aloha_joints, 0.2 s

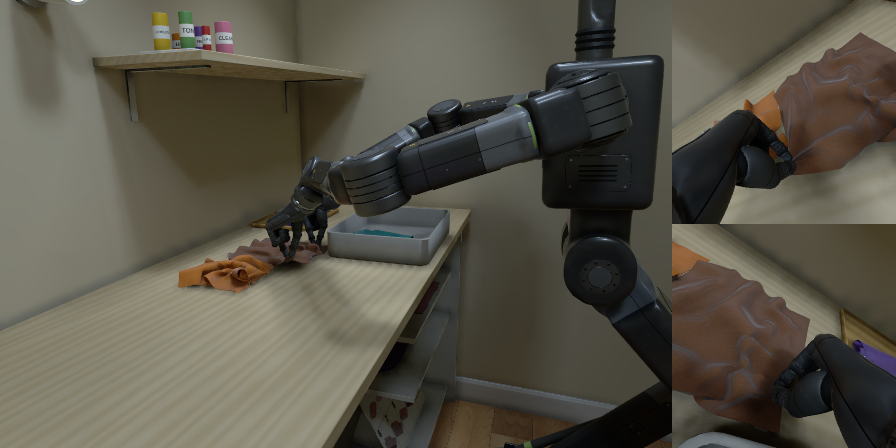R joints 87 23 -114 65 61 -40 72, 656 -148 817, 1 10 -99, 100 -10 0, 0, tips 15 37 125, 17 51 125, 6 44 64, -9 40 58, -21 41 52. L joints 73 20 -82 72 42 -61 65, 627 57 847, 0 -11 -99, -100 -4 1, 0, tips 16 -41 125, 16 -55 126, 7 -45 63, -10 -43 56, -22 -42 51. Torso joints 294. Base. Camera 77 1053 1191, 38 -89 -24, -92 -39 -2
[1.270, 0.341, -1.434, 1.257, 0.741, -1.068, 1.138, 0.00, 0.016, -0.041, 0.125, 0.016, -0.055, 0.126, 0.007, -0.045, 0.063, -0.010, -0.043, 0.056, -0.022, -0.042, 0.051, 1.526, 0.410, -1.993, 1.137, 1.063, -0.695, 1.256, 0.00, 0.015, 0.037, 0.125, 0.017, 0.051, 0.125, 0.006, 0.044, 0.064, -0.009, 0.040, 0.058, -0.021, 0.041, 0.052, 0.294, 0.000, 0.000, 0.000]

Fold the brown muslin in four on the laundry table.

[1.302, 0.360, -1.420, 1.303, 0.748, -1.111, 1.137, 0.00, 0.018, -0.070, 0.110, 0.021, -0.028, 0.112, 0.007, -0.045, 0.063, -0.010, -0.042, 0.056, -0.021, -0.041, 0.051, 1.585, 0.434, -2.020, 1.207, 1.057, -0.712, 1.286, 0.00, 0.019, 0.067, 0.111, 0.023, 0.022, 0.111, 0.006, 0.045, 0.063, -0.010, 0.041, 0.057, -0.021, 0.042, 0.051, 0.293, 0.000, 0.000, 0.000]
